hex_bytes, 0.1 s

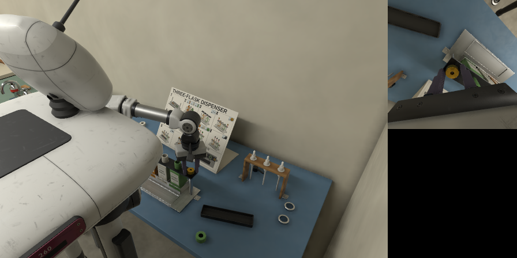R -21 710 767, -1 100 0, -97 -1 -23, 37. Base. Camera 852, -1 56 83, 100 1 0

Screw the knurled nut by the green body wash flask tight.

8008008007F97F8644BC5800800800
